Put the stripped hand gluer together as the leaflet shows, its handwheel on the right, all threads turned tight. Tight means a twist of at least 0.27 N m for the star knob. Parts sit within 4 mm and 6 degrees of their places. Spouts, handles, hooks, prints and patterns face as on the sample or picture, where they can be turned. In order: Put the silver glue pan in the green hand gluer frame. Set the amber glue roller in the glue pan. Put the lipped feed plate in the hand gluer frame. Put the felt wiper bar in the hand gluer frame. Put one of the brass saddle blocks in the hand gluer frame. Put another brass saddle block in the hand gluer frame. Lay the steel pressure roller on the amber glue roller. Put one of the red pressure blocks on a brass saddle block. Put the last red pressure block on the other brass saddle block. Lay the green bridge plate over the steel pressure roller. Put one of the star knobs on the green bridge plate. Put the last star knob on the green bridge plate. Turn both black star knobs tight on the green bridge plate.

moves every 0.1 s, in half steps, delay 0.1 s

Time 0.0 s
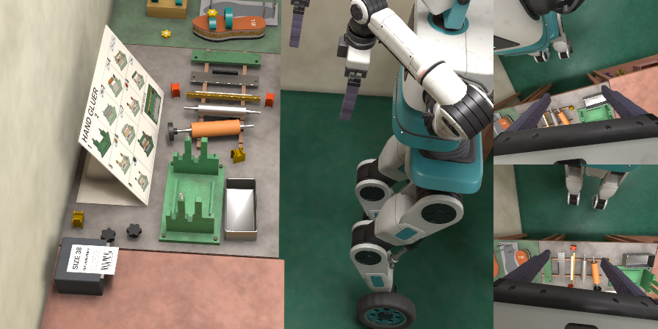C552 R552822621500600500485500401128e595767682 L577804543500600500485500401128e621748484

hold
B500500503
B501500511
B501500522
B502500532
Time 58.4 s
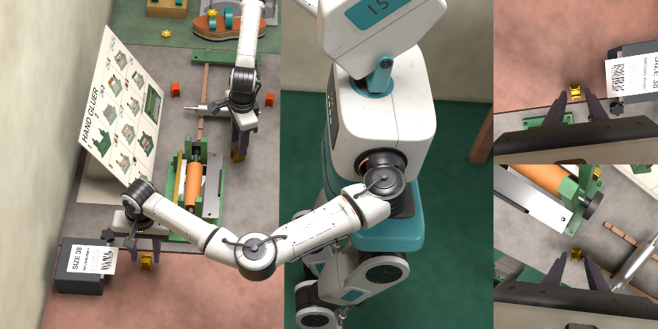C552 R516888570500600500464500593044e527781632 L460893481500600500400500503044e524821443

L500518500
hold
hold
L500500500500502500460
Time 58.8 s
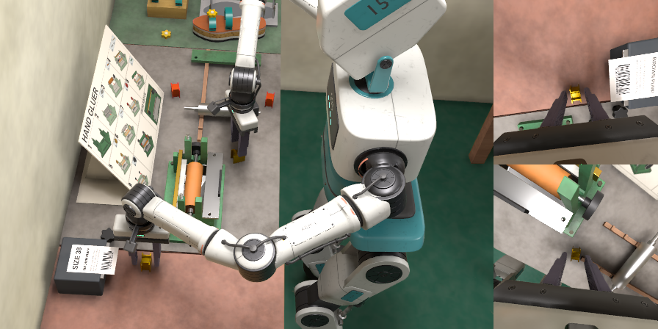C552 R516888570500600500464500593044e527781632 L460897481500600500400500503044e525823444

L500500500500500500460
L500500500500500500460
hold
L500500500500500500473
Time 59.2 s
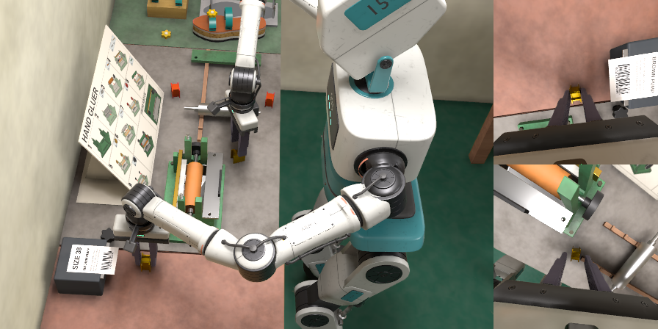C552 R516888570500600500464500593044e527781632 L460897481500600500400500504023e525823444

hold
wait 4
L500482500e501482494
L502458502500504500500e499474492
L509426511500518500500
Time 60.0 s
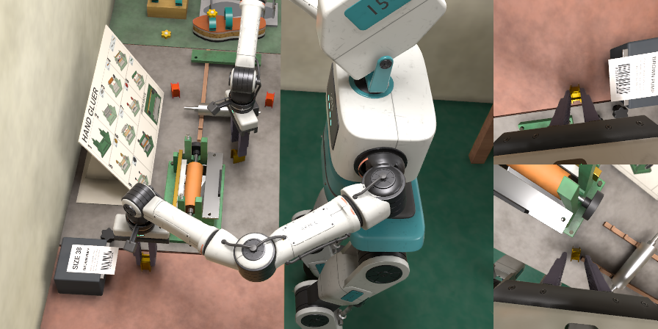C552 R516888570500600500464500593044e527781632 L460896481500600500400500504023e524822443

L520402522500534500500
L531398531500554500500
L542410540500568498500
L544416542500574498500
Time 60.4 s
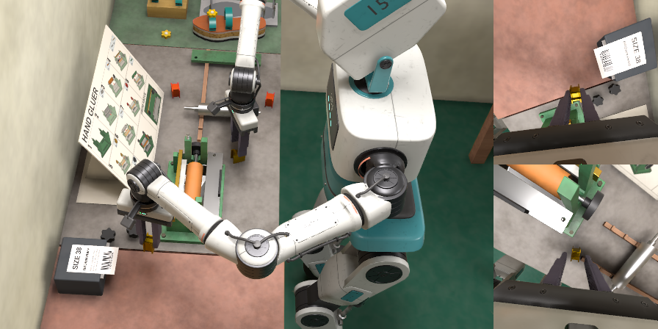C552 R516888570500600500464500593044e527781632 L464876485499600500404500530023e524814441

L544416544500576498500
L544418544500576498500
L544422544502574500500e500448504
L544444544502574500500e499452506
